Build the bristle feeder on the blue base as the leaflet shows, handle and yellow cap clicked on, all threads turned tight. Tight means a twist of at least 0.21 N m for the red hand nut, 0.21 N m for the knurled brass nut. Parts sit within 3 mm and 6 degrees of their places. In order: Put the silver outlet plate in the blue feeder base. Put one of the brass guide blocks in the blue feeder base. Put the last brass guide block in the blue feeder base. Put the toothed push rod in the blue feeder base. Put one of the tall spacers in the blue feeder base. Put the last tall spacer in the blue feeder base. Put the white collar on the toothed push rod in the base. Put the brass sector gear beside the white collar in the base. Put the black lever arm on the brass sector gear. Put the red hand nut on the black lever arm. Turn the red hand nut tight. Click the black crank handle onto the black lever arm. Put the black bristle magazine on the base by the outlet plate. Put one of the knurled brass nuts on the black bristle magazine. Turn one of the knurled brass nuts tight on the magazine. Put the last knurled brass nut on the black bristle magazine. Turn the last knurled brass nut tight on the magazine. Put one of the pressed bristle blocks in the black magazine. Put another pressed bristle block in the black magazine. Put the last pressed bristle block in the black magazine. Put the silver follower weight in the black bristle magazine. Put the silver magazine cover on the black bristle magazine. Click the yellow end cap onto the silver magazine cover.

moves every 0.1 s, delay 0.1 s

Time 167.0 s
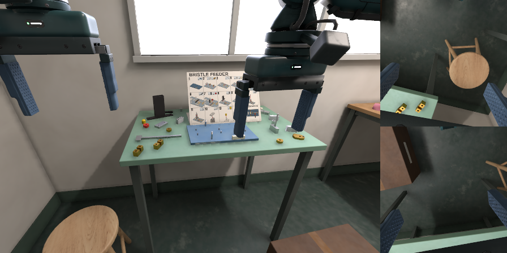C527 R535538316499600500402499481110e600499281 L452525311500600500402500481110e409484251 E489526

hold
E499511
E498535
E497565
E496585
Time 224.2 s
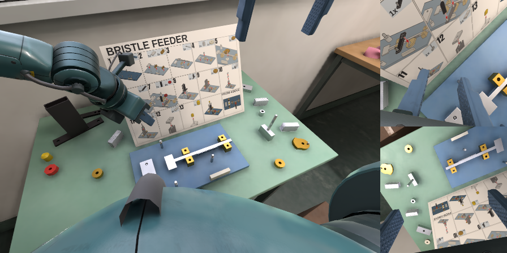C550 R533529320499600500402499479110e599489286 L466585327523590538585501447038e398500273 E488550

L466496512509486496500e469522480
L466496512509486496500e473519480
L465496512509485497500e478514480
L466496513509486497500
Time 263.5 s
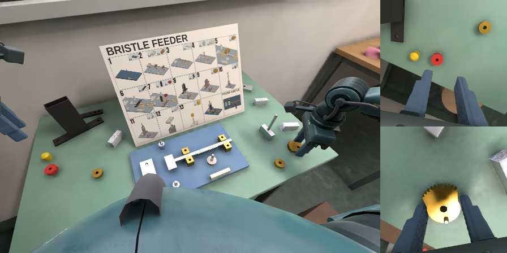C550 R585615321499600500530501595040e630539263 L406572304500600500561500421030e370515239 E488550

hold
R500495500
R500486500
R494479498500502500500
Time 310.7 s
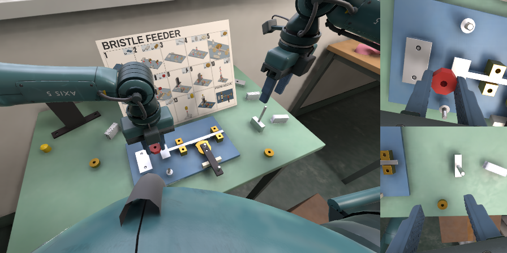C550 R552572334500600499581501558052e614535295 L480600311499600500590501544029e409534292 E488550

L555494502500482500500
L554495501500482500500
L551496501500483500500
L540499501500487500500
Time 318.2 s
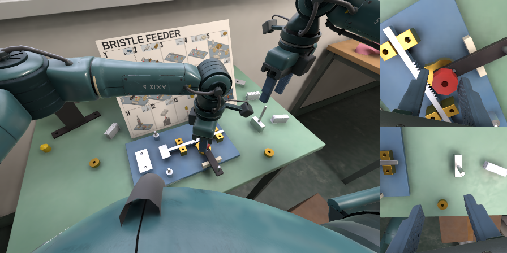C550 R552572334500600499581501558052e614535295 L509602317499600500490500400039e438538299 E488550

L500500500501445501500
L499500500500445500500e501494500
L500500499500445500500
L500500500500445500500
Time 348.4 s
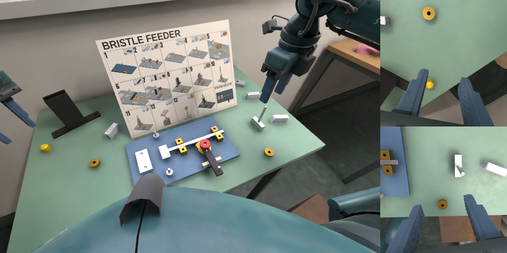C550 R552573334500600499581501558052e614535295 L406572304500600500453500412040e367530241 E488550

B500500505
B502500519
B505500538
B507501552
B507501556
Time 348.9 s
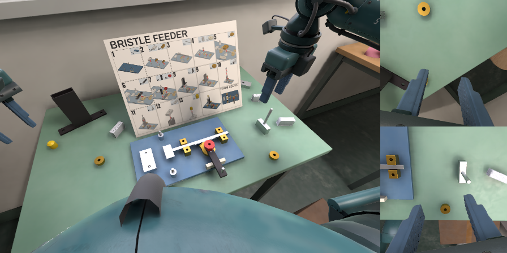C550 R552573335499600499581501558052e614535295 L406572304499600500453500412040e367530241 E488550

B506501550
B504500535
L501500500
hold
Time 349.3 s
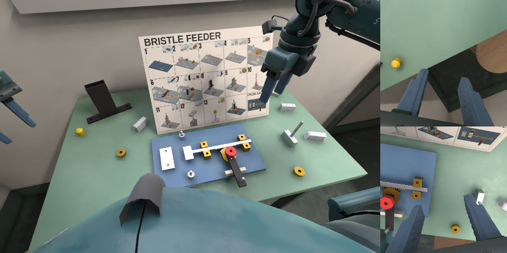C550 R552572334500600499581501558052e615535295 L406572304500600500453500412040e368530241 E488550

hold
hold
hold
R501490502
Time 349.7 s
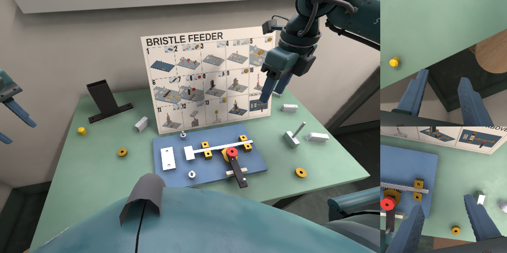C550 R552573334500600499581501558052e614535295 L406572304500600500453500412040e367530241 E488550

R504480505501501501500
R509479514504502502500
R516487525506503504488
R522501535508504506500
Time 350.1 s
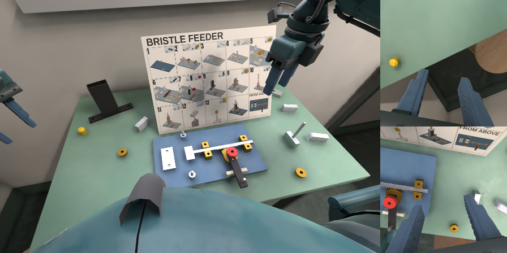C550 R554566337498600502582501557052e615533295 L406572304500600500453500412040e368530241 E488550

R527512541509505506500
R529518543511506506500
R529518544512506506500
R529518544512506506500
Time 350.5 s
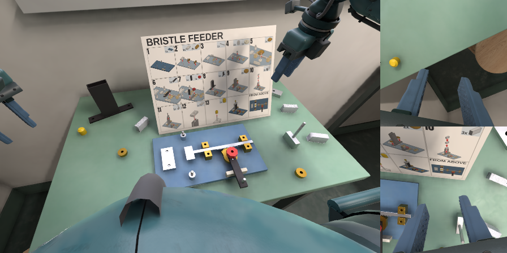C550 R564569353490598514586501551040e618536291 L406572304500600500453500412040e367530241 E488550

R529518545511506506500
R529518545512505506500
R528518544512505505500
R528518545512506505500
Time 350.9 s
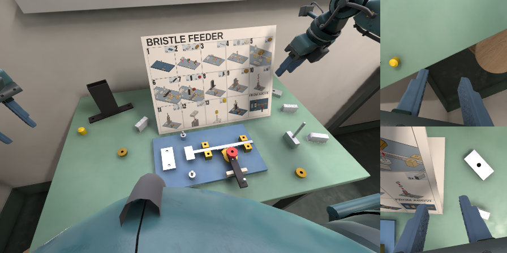C550 R576577372483594531590502544040e619539288 L406572304500600500453500412040e367530241 E488550

R525518546512506505500
R518519549513506505500
R509519551514506504500e486507518
R495518551513505504500e480509523
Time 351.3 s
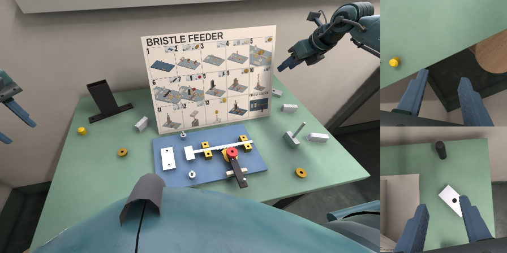C550 R586584391480586547593502537040e617542292 L406572304500600500453500412040e367530241 E488550

R483516549512505503500
R473516546510505503500
R470515542509504503500
R474514532507503502500
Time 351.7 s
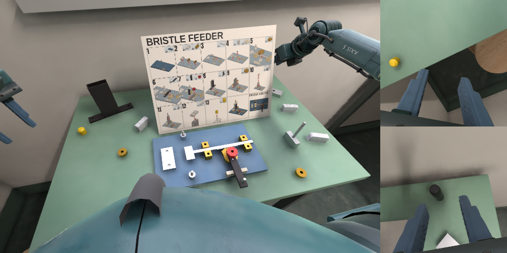C550 R581591411480576562595501530040e606546303 L406572304500600500453500412040e367530241 E488550

R482513521505502501500
R490508510
hold
hold
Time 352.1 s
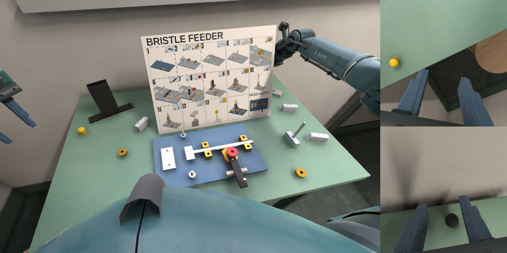C550 R573596421480571568596501527040e597550309 L406572304500600500453500412040e367530241 E488550

hold
R503507498
R505514497501501499500
R504522497
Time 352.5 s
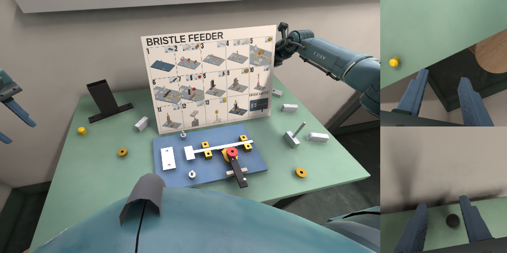C550 R573597420480571568596501527040e598551309 L406572304500600500453500412040e367530241 E488550

R501525499500500500500
R500521500
R500511500
R499504500
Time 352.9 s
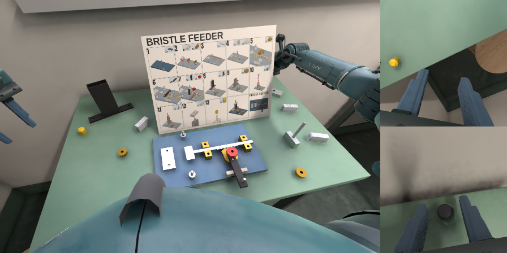C550 R574606420481571568596500526040e597554308 L406572304500600500453500412040e367530241 E488550

R499501500
hold
R500500500500500500460
hold
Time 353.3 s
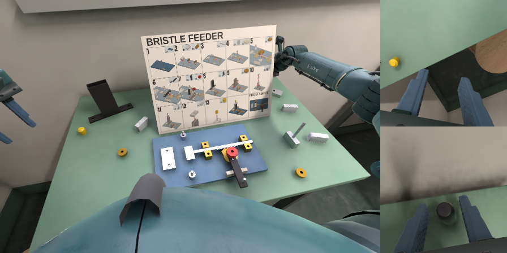C550 R574607420481571568596501526039e597555309 L406572304500600500453500412040e367530241 E488550

hold
hold
hold
hold
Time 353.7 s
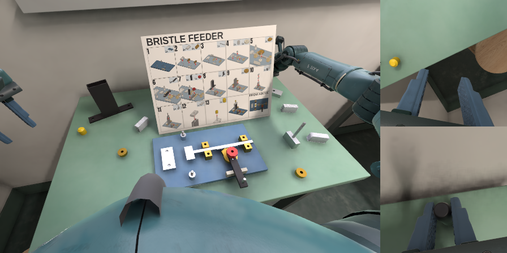C550 R574607420481571568596501526019e597555309 L406572304500600500453500412040e367530241 E488550

R500498500
R501491499500499500500
R502484497500498500500
R505483491500492500500
R508487483500486500500
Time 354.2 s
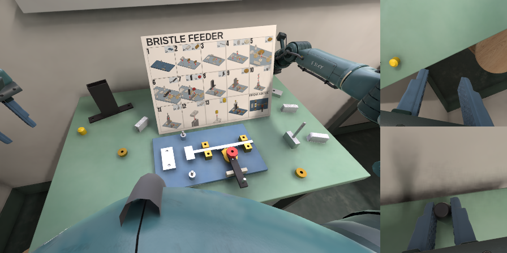C550 R575603419479570568596500529019e598554308 L406572304500600500453500412040e367530241 E488550

R511491478500482500500
R511492477500481500500
R511492477499480501500
R512491476499480501500
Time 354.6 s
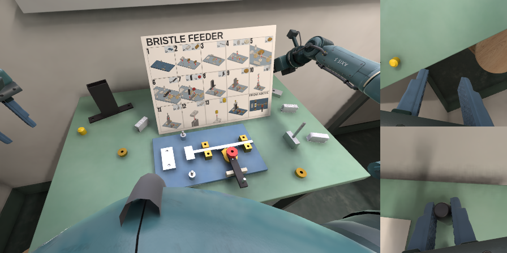C550 R580598409461570559584500555019e607553301 L406572304500600500453500412040e367530241 E488550

R513491476500480500500
R512492476500480500500
R512492476500480500500
R512492475499481500500
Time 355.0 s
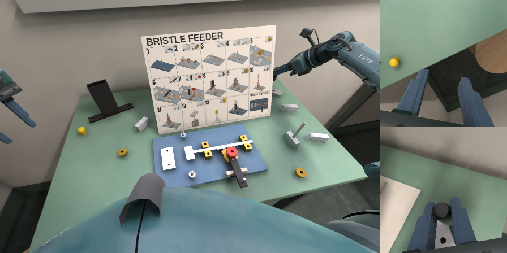C550 R584595400447570548568500574019e609552299 L406572304500600500453500412040e367530241 E488550

R512492474499481500500
R511492474500480501500
R509492474500480501500
R506493473500480500500
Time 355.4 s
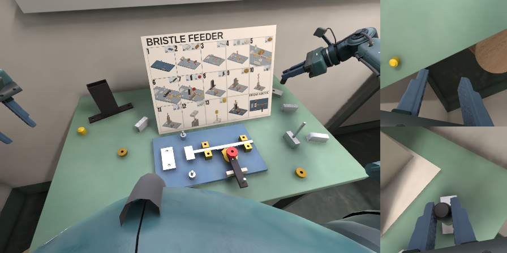C550 R589592389436570532545500589019e611551298 L406572304500600500453500412040e367530241 E488550

R501494470499481499500
R497495468499481500500
R491496465499480500500
R485497463500480500500
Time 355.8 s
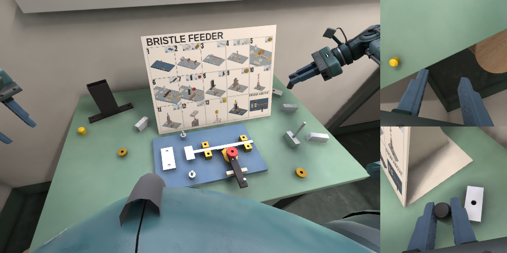C550 R589589375430570511515500599019e613550295 L406572304500600500453500412040e367530241 E488550

R478498459500481500500
R472499457499481500500
R469499456499480500500
R468500455499480501500
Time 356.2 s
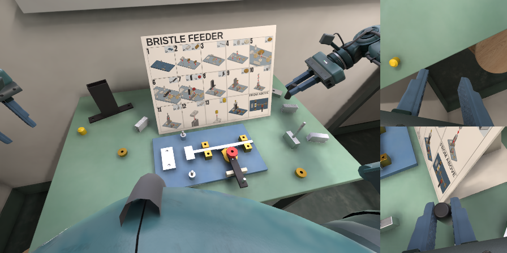C550 R580588360429571494491500600019e618549289 L406572304500600500453500412040e367530241 E488550

R468500455499481501500
R469500455500481500500
R469499456500480500500
R469499456499480500500
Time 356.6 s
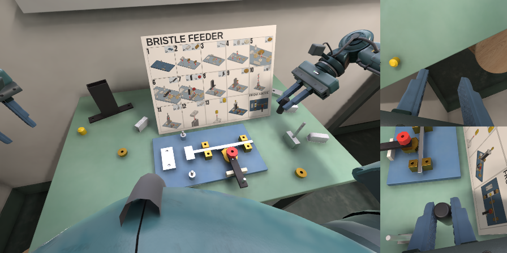C550 R567588341434571474464500593019e622548282 L406572304500600500453500412040e367530241 E488550

R468500456499481501500e502496497
R469500456500481501500
R470499457500481500500
R469500457499481500500
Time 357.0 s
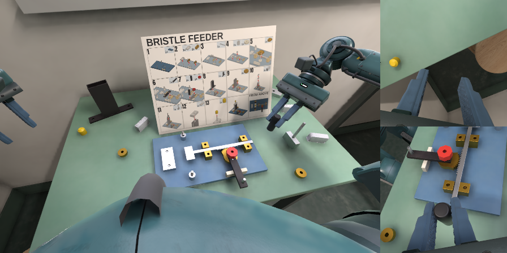C550 R554588323443570457439499579019e623547281 L406572304500600500453500412040e367530241 E488550

R469500457499481500500
R470500457500481501500
R470499457500481501500
R470499458500481500500
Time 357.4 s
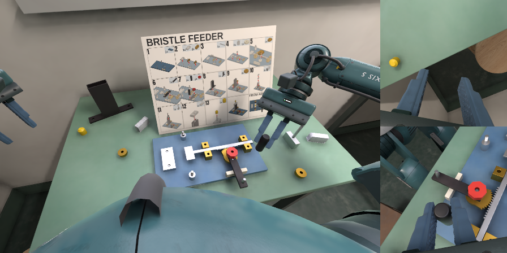C550 R542588304457570443420500560019e621549283 L406572304500600500453500412040e367530241 E488550

R471500459500481500500
R473500461499482500500
R479502469499486500500e484510519
R486505480500490500500
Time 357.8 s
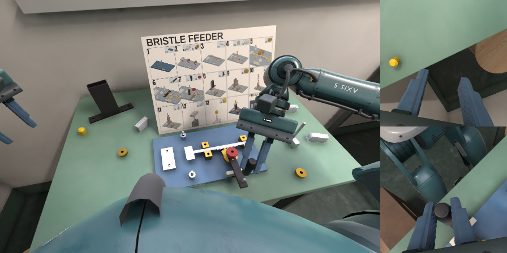C550 R530588287474570433407500536019e615555292 L406572304500600500453500412040e367530241 E488550

R493504490
hold
hold
hold
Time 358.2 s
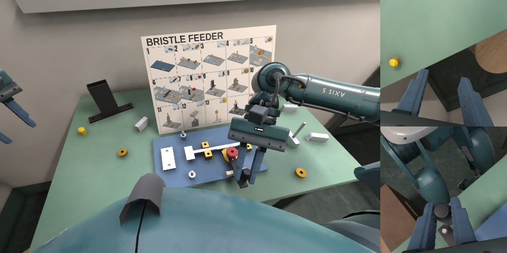C550 R528589284478570432405500530019e611557296 L406572304500600500453500412040e367530241 E488550

R503500502
R506500504
R507500505
R507501505
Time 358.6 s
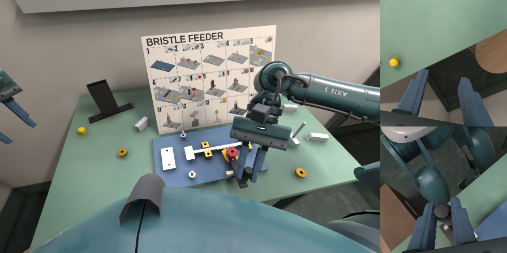C550 R529589285478570432405500531019e612556295 L406572304500600500453500412040e367530241 E488550

R505501504
R503502502
R501503501
R501504500
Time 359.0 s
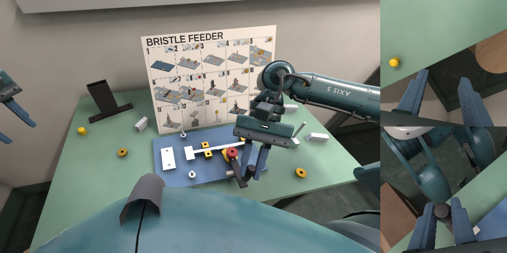C550 R531590286478570432405500531019e613556294 L406572304500600500453500412040e367530241 E488550

R500506500
R500508500
R500511500
R500512500
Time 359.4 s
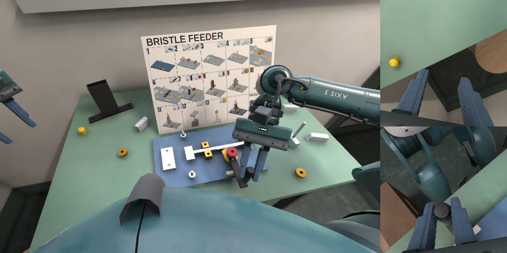C550 R531592286478570432405500531019e613557293 L406572304500600500453500412040e367530241 E488550

R500511500
R500507500
R500503500
R500501500
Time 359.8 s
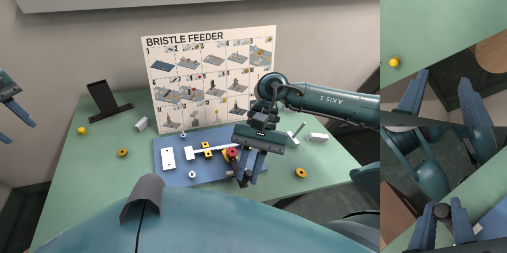C550 R531596286478570432405500531019e613558293 L406572304500600500453500412040e367530241 E488550

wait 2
R500503500
R500506500
R500509500
R500511500
hold
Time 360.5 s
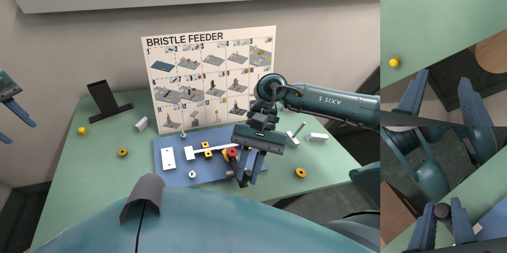C550 R531597286478570432405500531019e613558293 L406572304500600500453500412040e367530241 E488550

hold
R500507499500500499500
R500503499
R500500499
R500497499
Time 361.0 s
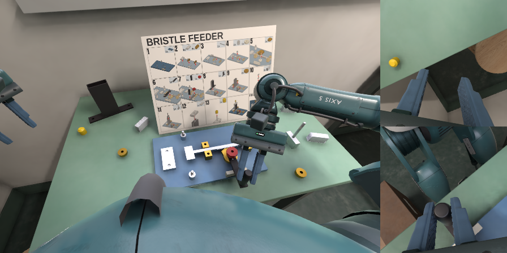C550 R531597286478570432405500530019e613558293 L406572303500600500453500412040e367530241 E488550

hold
hold
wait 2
R500496500500500499513 L503501508500502500540
R500495500 L506502519500505500540
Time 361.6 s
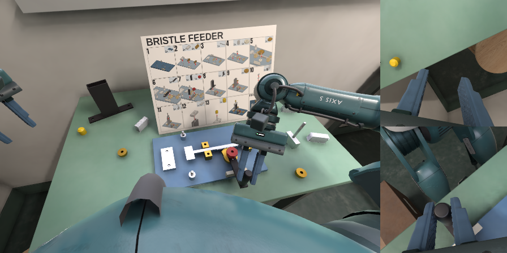C550 R531597286478570432405500531019e613558293 L406572304500600500453500412040e368530242 E488550

R500486500 L509503533500509500537
R500478501 L512503542500511500500
R501475505502503500500 L514503547500513500500
R503478508504507499500 L514503548501513500500
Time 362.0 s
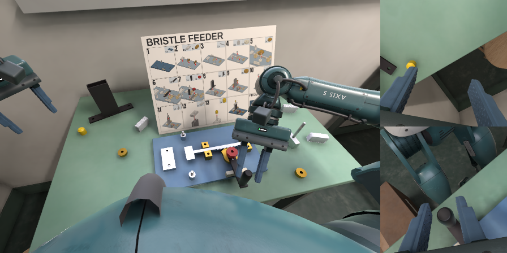C550 R531590286478570432405500531032e613556293 L410573318500600499442499419076e374529257 E488550

R505485514506512497500 L514504549501513500500
R505491519507515496500 L514503549501513500500
R506495521508517496500 L514504549500513500500e532497539
R507495522508517496500 L513503549500513500500
